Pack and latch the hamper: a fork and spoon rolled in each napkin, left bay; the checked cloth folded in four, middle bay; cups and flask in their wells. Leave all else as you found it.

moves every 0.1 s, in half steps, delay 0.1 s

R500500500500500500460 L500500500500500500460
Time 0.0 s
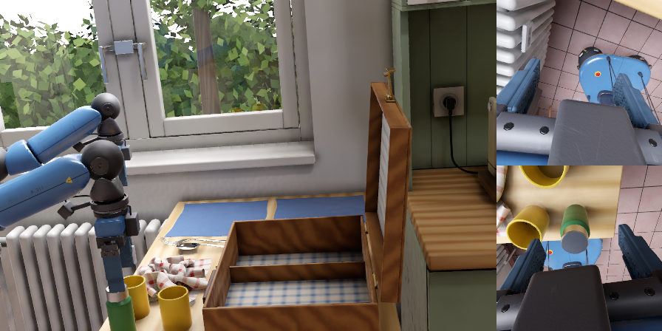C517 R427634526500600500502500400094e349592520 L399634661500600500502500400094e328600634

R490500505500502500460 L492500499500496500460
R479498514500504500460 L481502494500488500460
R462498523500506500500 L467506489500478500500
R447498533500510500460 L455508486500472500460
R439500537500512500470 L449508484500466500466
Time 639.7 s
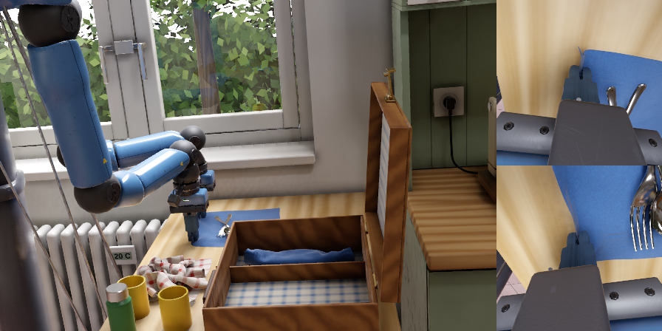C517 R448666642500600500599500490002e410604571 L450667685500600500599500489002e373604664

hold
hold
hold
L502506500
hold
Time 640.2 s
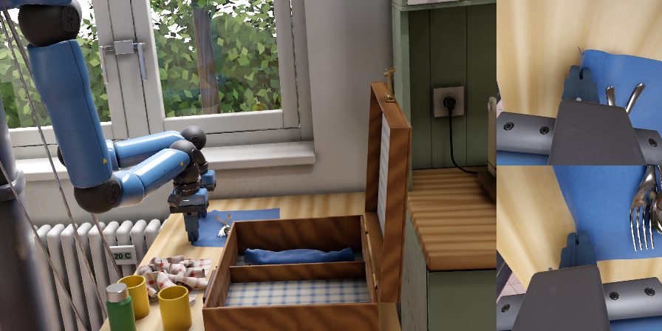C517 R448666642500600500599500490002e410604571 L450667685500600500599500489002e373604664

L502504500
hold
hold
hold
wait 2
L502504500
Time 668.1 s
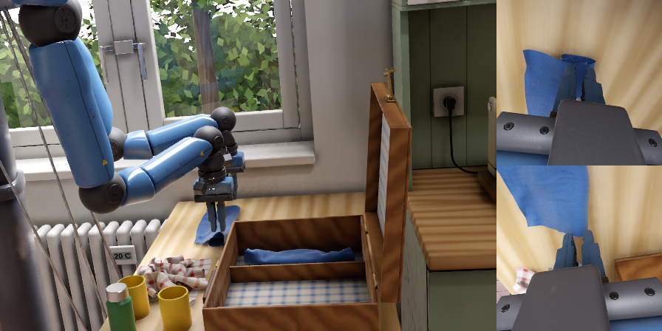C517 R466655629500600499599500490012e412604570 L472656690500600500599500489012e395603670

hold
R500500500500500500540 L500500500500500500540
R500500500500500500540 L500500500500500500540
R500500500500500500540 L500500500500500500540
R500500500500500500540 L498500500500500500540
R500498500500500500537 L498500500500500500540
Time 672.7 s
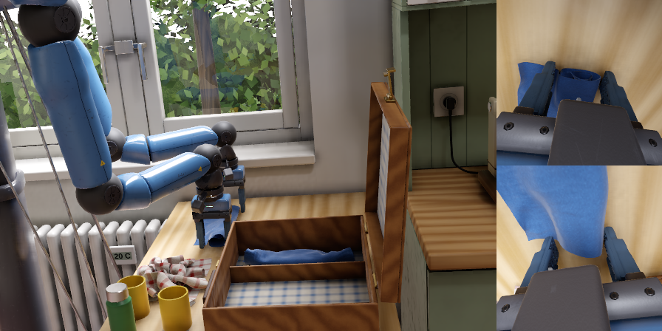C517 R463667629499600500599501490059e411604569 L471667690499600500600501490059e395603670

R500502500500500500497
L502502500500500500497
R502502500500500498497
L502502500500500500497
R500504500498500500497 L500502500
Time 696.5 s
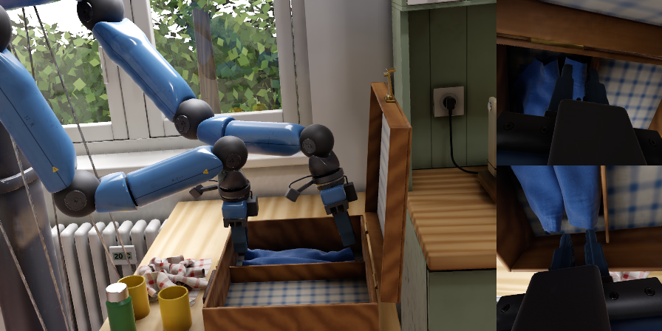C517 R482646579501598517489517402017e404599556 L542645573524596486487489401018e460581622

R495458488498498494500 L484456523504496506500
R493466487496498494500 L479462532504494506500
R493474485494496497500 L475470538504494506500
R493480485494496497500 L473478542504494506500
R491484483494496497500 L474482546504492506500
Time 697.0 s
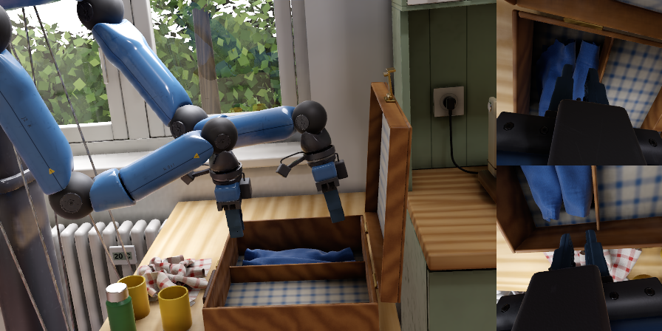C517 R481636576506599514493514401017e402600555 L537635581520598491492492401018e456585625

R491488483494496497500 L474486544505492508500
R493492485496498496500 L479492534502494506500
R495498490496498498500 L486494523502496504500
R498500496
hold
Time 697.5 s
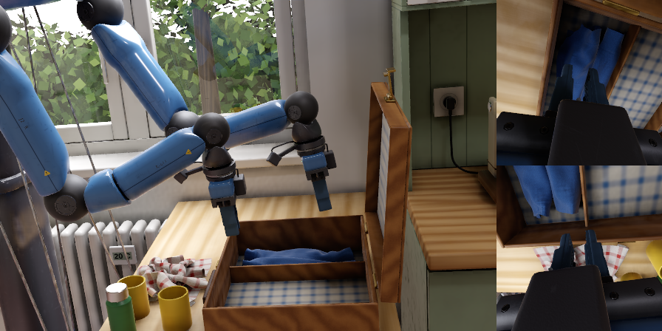C517 R479634572508599509496510401017e399601555 L531632590515599495498495400018e452589630

L500500500
L500500500
R498500498500500500514 L496500502500500500516
R492500495498494498500 L485500509498494500500
R485500491496486496500 L467500517498486500500
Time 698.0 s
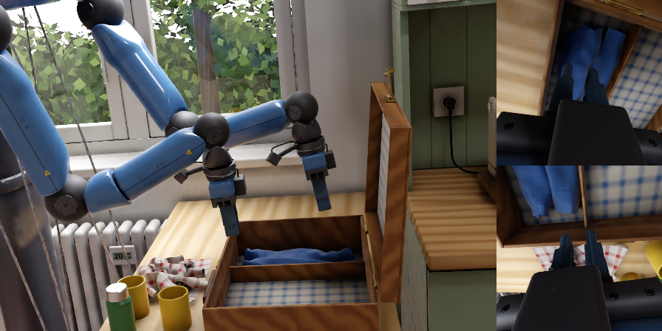C517 R479634572508599509496510401017e399601555 L531632591515599495498495400018e452589630

R477500486496476496500 L446502527496478502500
R470500482494470497500 L433504534494472502500
R468500481492468495500 L429504538494470502500
R468500481492466495500 L431504536494470504500
R472502482492466497500 L432504530494468504500
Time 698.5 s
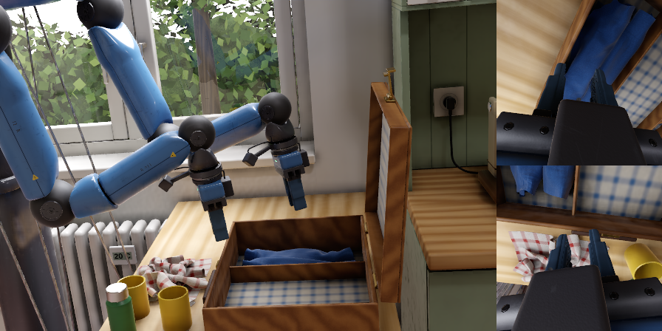C517 R472634567511599506522503403031e392603554 L515633599515599494522491403034e439597637

R474504482492468499500 L434506524496468504500
R475504484494468499500 L435506517496468504500
R477504486494466499500 L437506513494468504500
R479504486492466501500 L437504509494468502500
R479502488494466500500 L438504507494468502500
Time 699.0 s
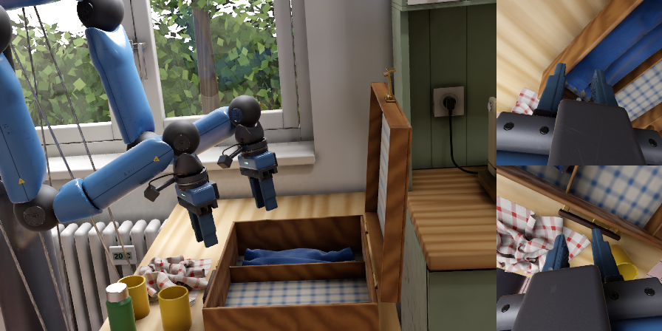C517 R465636563511599503552496415031e384604552 L497634605513599493551487415034e424602644

R479504490494466500500 L440504507494466504500
R481506490494466500500 L440504505494466504500
R483506489494466500500 L442504505494468504500
R483508489494468500500 L444506505494466504500
R483508489496468500500 L446506504496466504500
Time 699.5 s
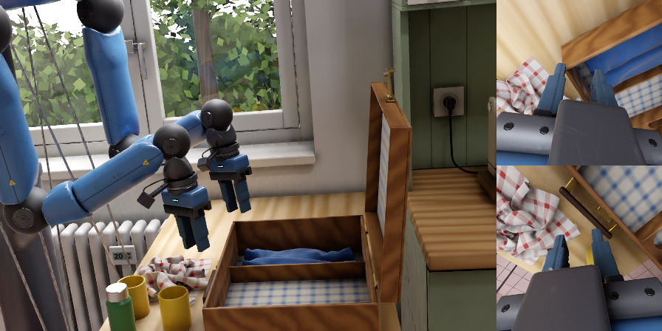C517 R460637560510600500577493436031e379604552 L480635606513599492575485436034e411604651

R483508491496466500500 L450506506496466502500
R485512491496466500500 L452508506494466504500
R485512493496466502500 L454510504494466504500
R488516495496468504500 L460512503497468506500
R488520495496468504500 L464520501499468508500
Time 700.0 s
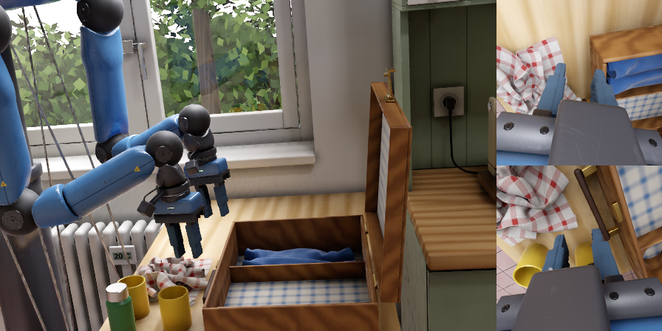C517 R455640557509600500593492464031e374604551 L467638608512599492592486464034e401604659

R488526495499468508500 L470532499503468512500
R490534495499472512500 L472544496505472514500
R494548497501480510500 L479562492507480513500
R496560498500488506500 L487574493507488511500
R496554500 L496562494505494508500
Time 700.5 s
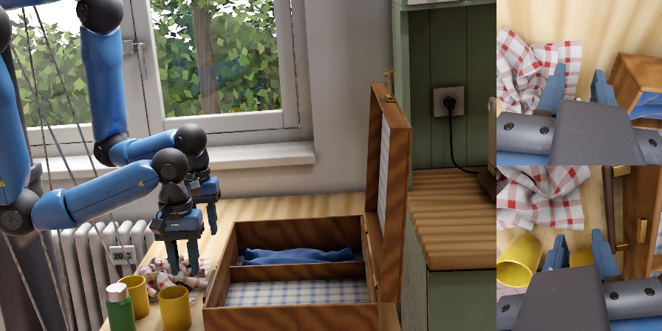C517 R453650556501600500599499488031e374604551 L460651607502600498599497488034e399604661

R498536500 L498542498
R500518500 L500520500
R500504500500500500500
hold
hold
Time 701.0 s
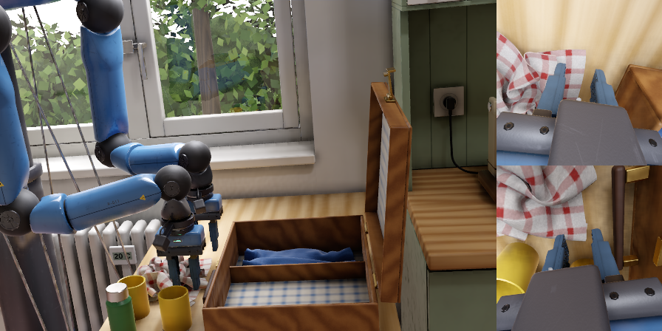C517 R452657556500600500599500489031e373604551 L459658606500600499599500489034e400604660

R500506500 L500504500502500500500
R502512498 L500510500
R502518496 L500516500
R502524496 L500522502
R500526496 L500524502
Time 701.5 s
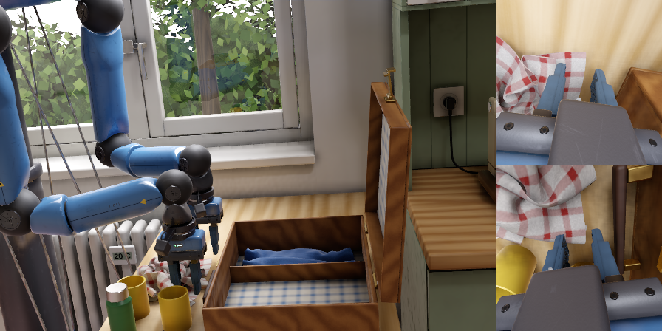C517 R453660556500600500599500489031e373604551 L459661606500600500599500489034e400604660

R500524496 L500522502
R500520498 L500516502
R502512498 L500510502
R502506498 L500504500
hold
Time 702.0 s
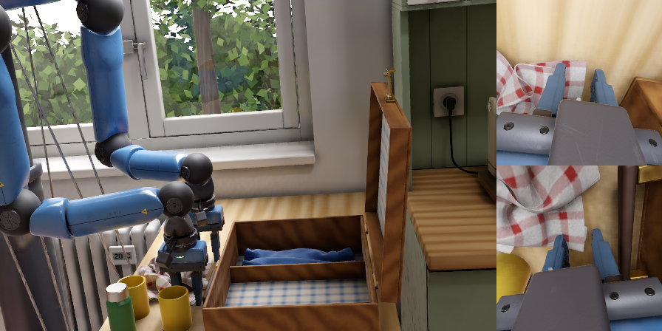C517 R453666555500600500599500489031e373604551 L459666607500600500599500489034e400604660

L500500500
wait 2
L500500500
R500502500 L500502500
R500504500
L500502500
R500502500
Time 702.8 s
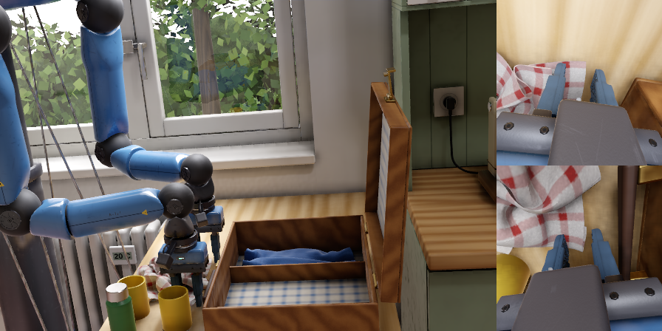C517 R453666555500600500599500489031e373604551 L459666607500600500599500489034e400604660

hold
R500504500 L500502500
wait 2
R498504500500500500497 L500502500500500500497
L498502500
R496504500
R496504500500500500497 L496502500
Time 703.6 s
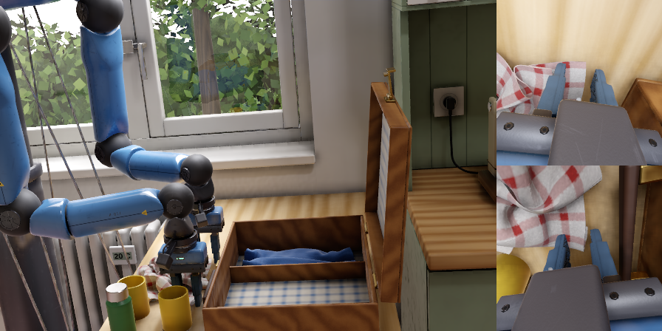C517 R453666555500600500599500489029e373604551 L459666607500600500599500489033e400604660

R496504500 L496502500500500500497
R496504500500500500497
L498502502500500500497
R496504500498500500497 L496502502
L496502500500500500497
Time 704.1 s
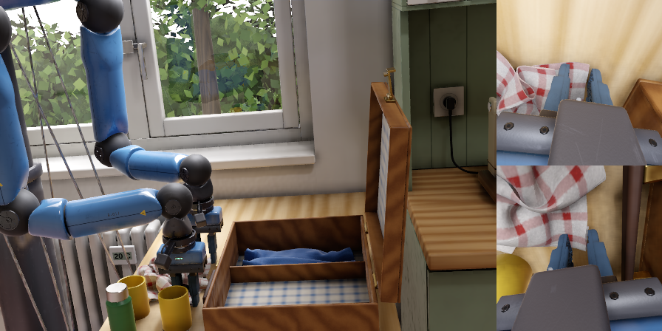C517 R452666555500600501599500489020e372604551 L459666607500600500599500489025e400604660

R496506500500500500497 L496502500
R494506500 L496504500500500500497
R494506500500500500497 L496504500
R494504500 L496502500500500500497
R496506500500500500497 L496502500
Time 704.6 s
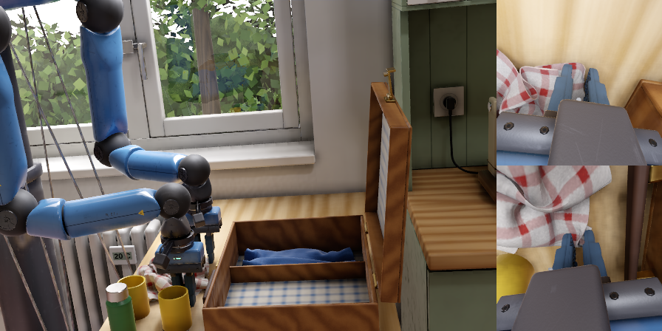C517 R451666555500600500599500489014e372604551 L458667607500600500599500490017e399604661

R494506500 L496504500500500500497
R494504500500500500497 L496504500
L496504500500500500497
R498506500498500500497
L498502500500500500497
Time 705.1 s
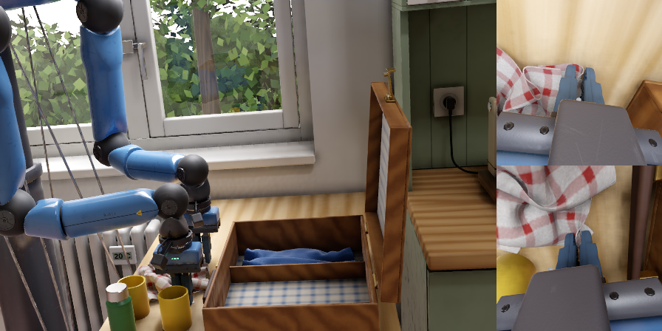C517 R450666555500600500599500489003e371604551 L457667607500600500599500490011e399604661

hold
L500504500500500500497
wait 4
L500504500500500500508
hold
hold
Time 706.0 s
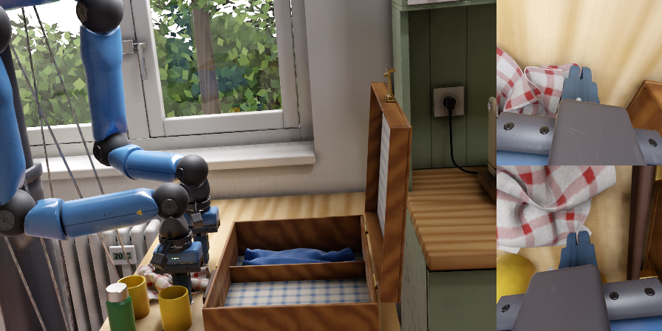C517 R450666555501600500599499489003e370604551 L457667607500600500599500490002e399604662

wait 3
L500504500500500500490
R496504500 L500502500
R496496500 L500494502
R498486502500498502500 L502484504
R502470504 L502470506
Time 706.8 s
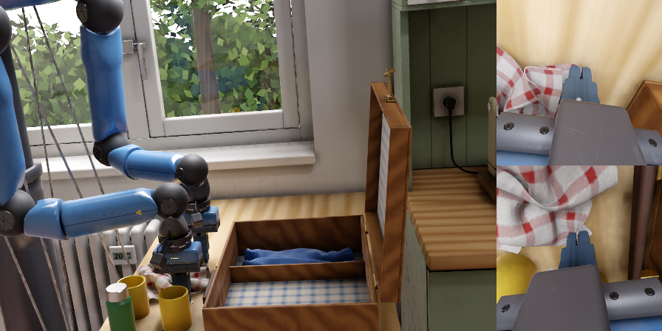C517 R450666555500600500599500489002e370604551 L457666607500600500599500490002e398604662

R502460506 L505460510500502500500
R500456506 L505456514500502498500
R500458506500502498500 L507458515500502496500
R503460508500504496500 L507460517500504494500
R503462510500504496500 L510460519497504492500
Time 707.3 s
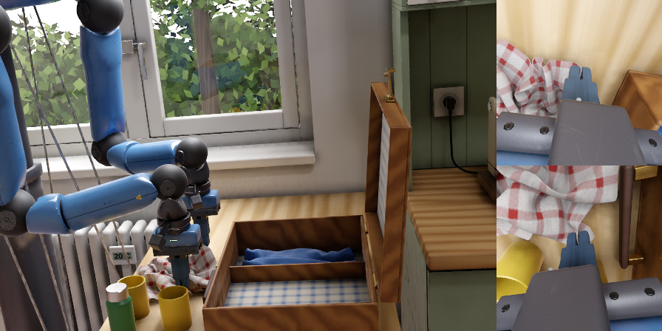C517 R451656557501600500599499489002e371604551 L458656610502600499599498488002e397603662

R505462510501506494500 L512460521497504490500
R505460510501506492500 L512462523497506488500
R505460510499506490500 L512462521497506488500
R505460508499506490500 L514460519497506488500
R505460508499506490500 L515460517497506488500
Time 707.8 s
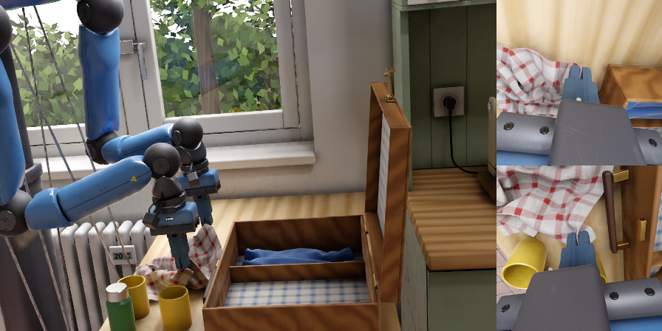C517 R452645559508600500598493484002e370604551 L461645616511599496598489484002e392602665

R507462509499506488500 L519460514497506488500
R507462509497508486500 L523462514497508486500
R507462507497508486500 L523462514497508486500
R507462507497506486500 L525462512499508486500
R507462507497508484500 L527462510499508486500
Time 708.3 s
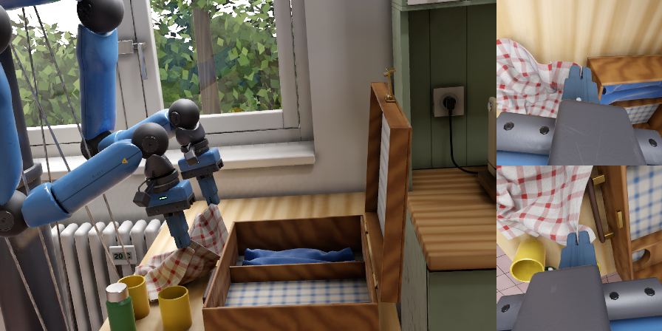C517 R453634561519598497596481478002e369604550 L467634620522597492595477478002e389602665

R508464505497508482500 L529462510497508486500
R508464505496508480500 L529464510497508486500
R509464507498510480500 L531464507499508484500
R509466507498510480500 L533466505499508484500
R506474503497506484500 L524474504499508488500
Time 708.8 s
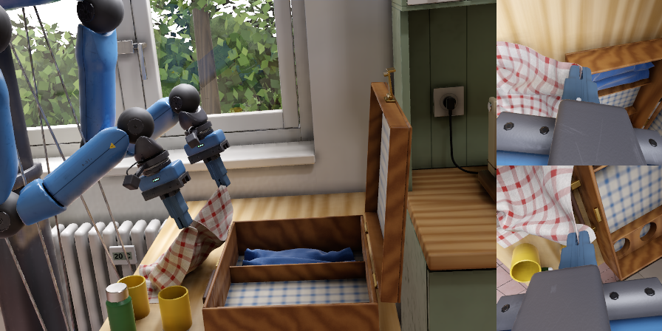C517 R456624563535593492589464471002e366604549 L475624623534593488589464471002e390602662

R504482502497504490500 L516484505499504492500
L508492501500502496500
L502496500
hold
hold
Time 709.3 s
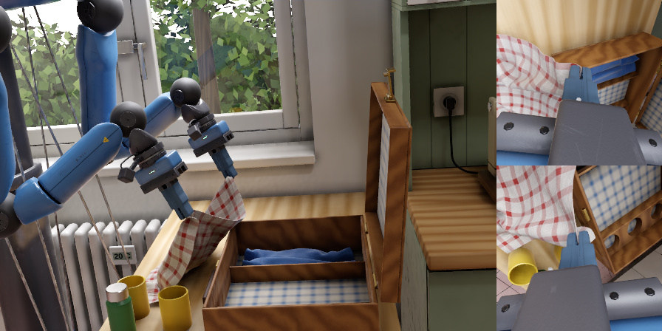C517 R457620564542590489585457469002e365604548 L479620623539591486585458468002e391603661

hold
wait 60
R500492500e500494500 L500494500e500494500
R500478500e500480500 L500480500e500480500
R500462500e500466500 L500462500e502466500
R500452500e502458500 L500450500e504460498
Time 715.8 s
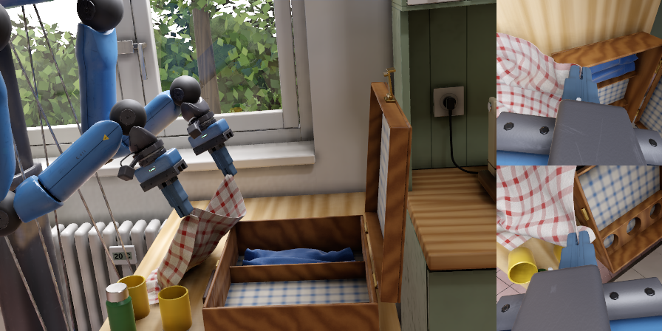C517 R457618564542590489585457469002e365602548 L479618623539591486585458468002e391601661

R500450500e504458502 L500448500e504458498
R500454500e502458500 L500454500e502458500
R500458500e498458500 L500458500e500458500
R500466500e494458499 L500466500e496458502
R500480500e492466497 L500480500e492466503
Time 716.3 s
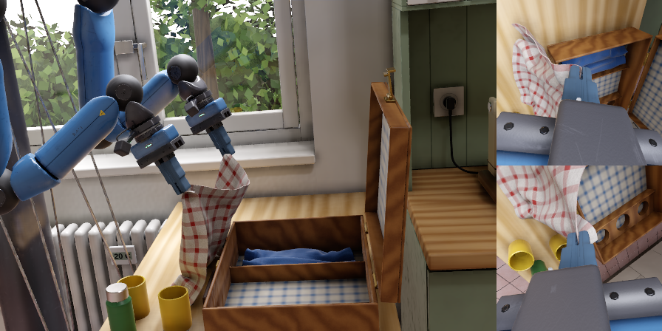C517 R457605564542590489585457469002e366591548 L479604623539591486585458468002e392589661

hold
hold
L500500500
hold
hold
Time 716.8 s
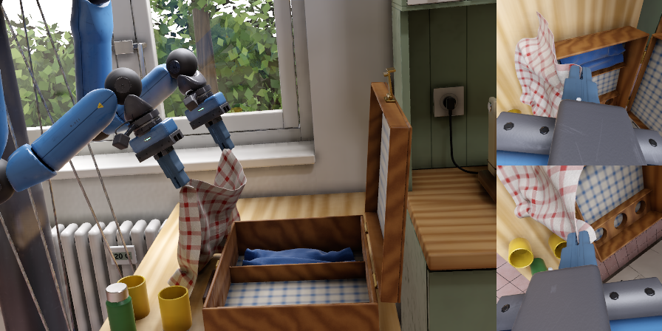C517 R457602564542590489585457469002e365586548 L479602623539591486585458468002e391585661

hold
hold
hold
B500500502
B500500509
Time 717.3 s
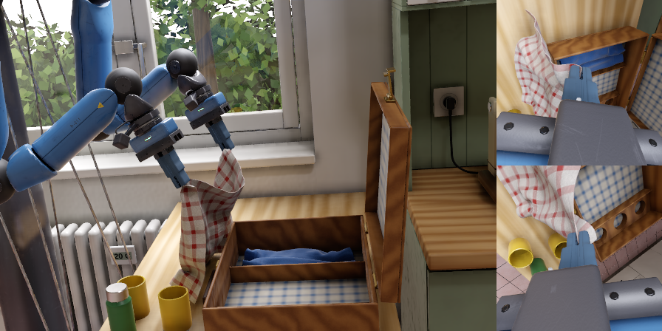C517 R457602564542590489585457469002e365586548 L479602623539591486585458468002e391585661

B500500519
B500500531
B500500542
B500500552
B500500560
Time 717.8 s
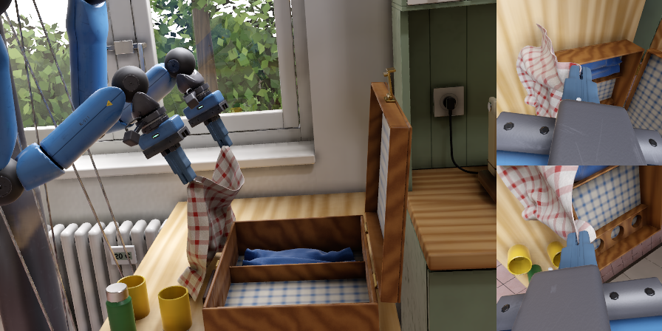C517 R460602572543590493587457477002e370586548 L477602633540591489588458476002e386585662

B500500566
B500500571
B500500575
B500500578
B500500577
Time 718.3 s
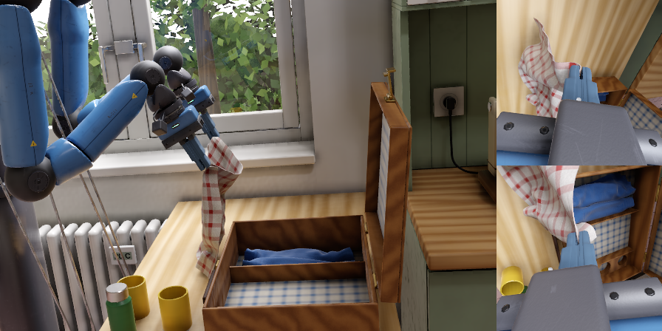C517 R467602596543590504590457500002e386586549 L467602659542591500591458499002e372585664

B500500575
B500500571
B500500566
B500500558
B500500550
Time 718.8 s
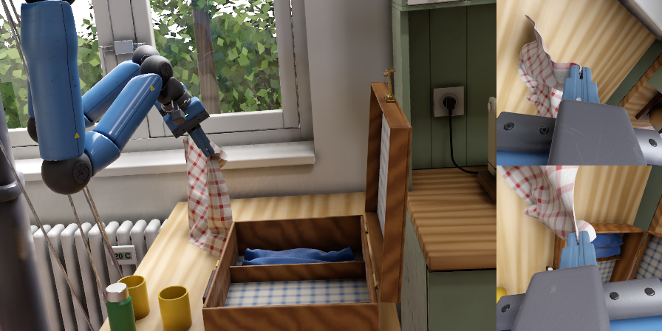C517 R467602623540590516587457525002e402586556 L449602684540591511588458524002e356585662

B500500540
B500500530
R500500500502500500500 B500500519
hold
hold
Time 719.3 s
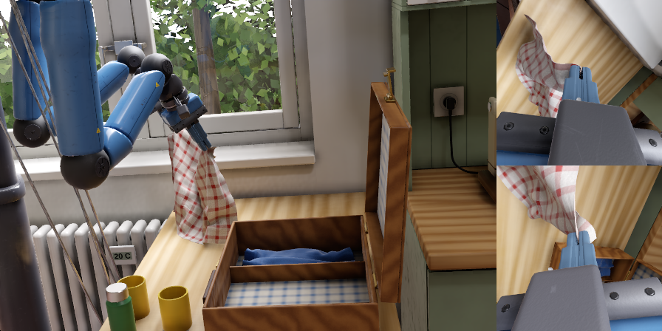C517 R464602636538590522582457536002e409586560 L438602694538591517583458536002e349585659

R500498498
hold
hold
hold
hold
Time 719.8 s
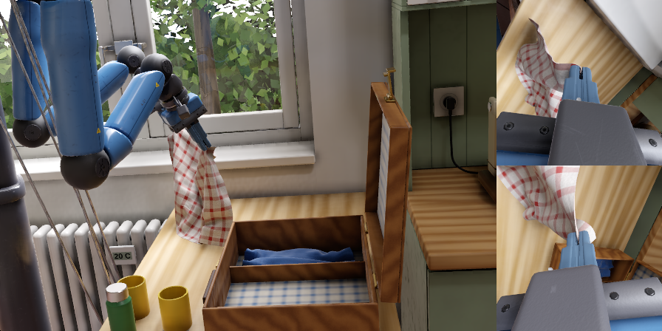C517 R464602636538590522582456536002e409586560 L438602694538591517583458536002e349585659

hold
hold
hold
hold
hold
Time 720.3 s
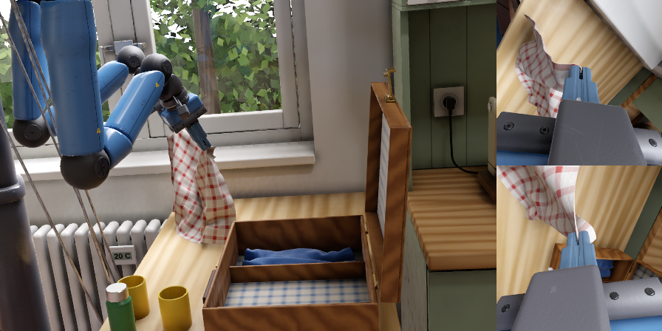C517 R464602636538590522582456536002e409586560 L438602694538591517583458536002e349585659

hold
hold
hold
hold
hold
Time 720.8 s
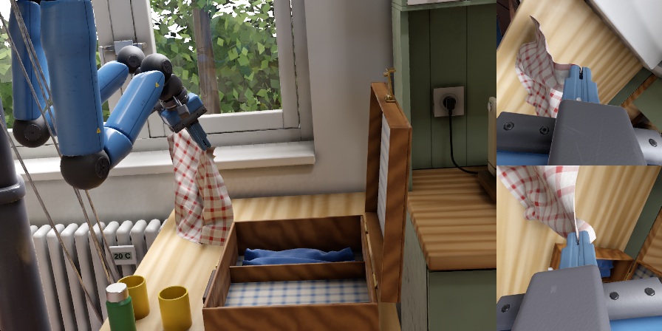C517 R464602636538590522582456536002e409586560 L438602694538591517583458536002e349585659

hold
hold
hold
hold
hold
hold
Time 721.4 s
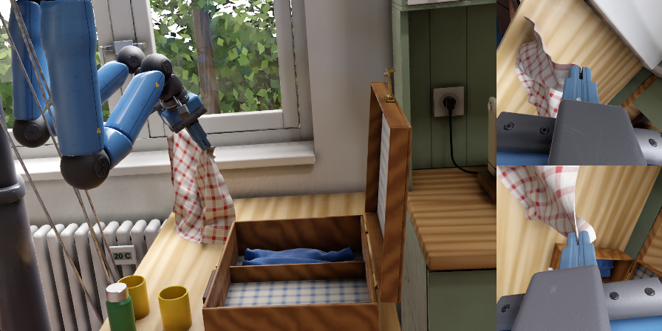C517 R464602636538590522582456536002e409586560 L438602694538591517583458536002e349585659

hold
hold
hold
hold
hold
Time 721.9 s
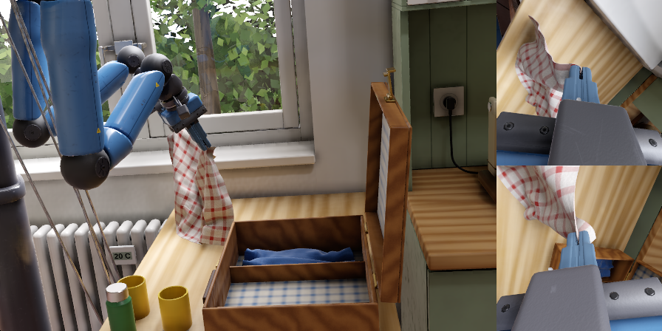C517 R464602636538590522582456536002e409586560 L438602694538591517583458536002e349585659

hold
hold
hold
hold
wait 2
R504490496500502498500 L510492501500502498500
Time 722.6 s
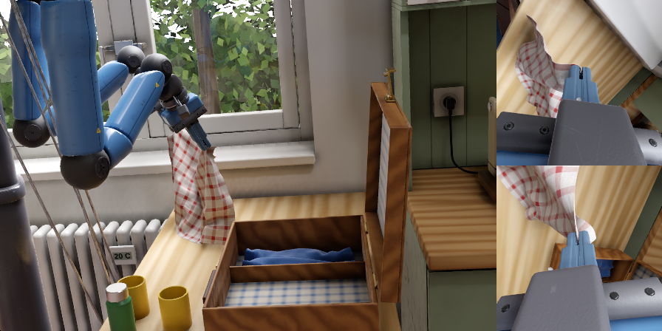C517 R464602636538590522582456536002e409586560 L438602694538591517583458536002e349585659

R509482489500506494500 L524482502500506496500
R517472483501510492500 L539472505499510492500
R522464478501512490500 L549464506499512490500
R524462478501512488500 L555462505497514490500
R524464478501512488500 L557464505499514490500
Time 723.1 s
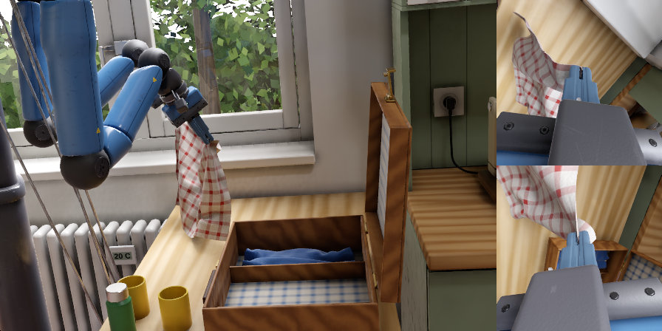C517 R467596632544587520582452531002e409586560 L446597695544589514583454531002e356586662

R526466480501514488500 L556466503499514490500
R526466480499514488500 L556466499499514490500
R527468482499514488500 L558468499501512490500
R527470484501514490500 L560468497501512490500
R529472484501514490500 L560470495501514490500
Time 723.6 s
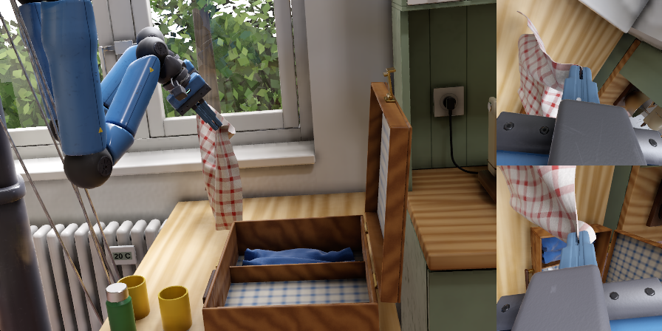C517 R474587627556582514579443520002e410587563 L462587695553584507582447521002e372587668

R529474486501514490500 L560472493501514490500
R529474488501514492500 L560474493501514490500
R531474487501516492500 L560476493503514490500
R531476487501516490500 L562476493503514490500
R531478487501516490500 L561476491503514490500
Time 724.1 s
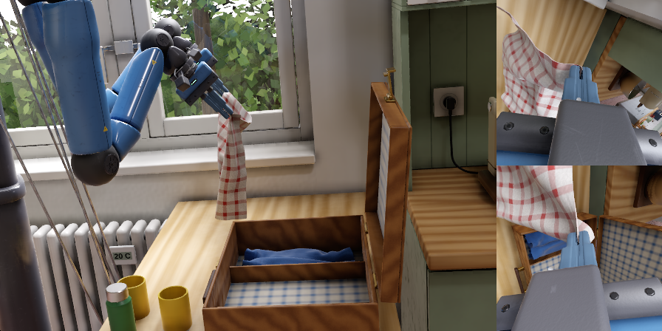C517 R482580623564577506576436509002e413587568 L478580693561579501579439509002e385585672

R533480489501516492500 L561478491503512492500
R533482489499514492500 L561480491503512492500
R533482491499514492500 L562482493503514492500
R531484491500516494500 L560484493503512492500
R526488494500512494500 L546488494503508492500
